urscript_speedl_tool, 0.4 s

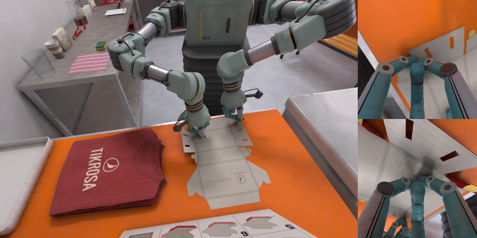R 48 555 415, 18 98 -5, -12 7 99, 6, tips 0 -5 141, 8 5 146, 17 -9 108. L 193 555 468, 19 94 -29, 26 -33 -91, 7, tips 0 4 141, 10 -5 147, 17 10 108. Base. Camera 571, -6 74 67, 100 8 0

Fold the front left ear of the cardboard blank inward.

speedl(in_tool([0.000, 0.000, 0.000, 0.00, 0.00, 0.00]), a=5) # right
rq_move(231) # right
set_thumb([0.000, 0.000, 0.000]) # right
set_index([0.003, 0.002, 0.000]) # right
set_middle([0.000, 0.000, 0.000]) # right
speedl(in_tool([-0.017, -0.004, -0.005, 0.00, 0.00, 0.00]), a=5) # left
rq_move(247) # left
set_thumb([0.000, 0.000, 0.000]) # left
set_index([-0.007, 0.000, 0.000]) # left
set_middle([0.000, 0.000, 0.000]) # left
set_base([0.000, 0.000, 0.000])
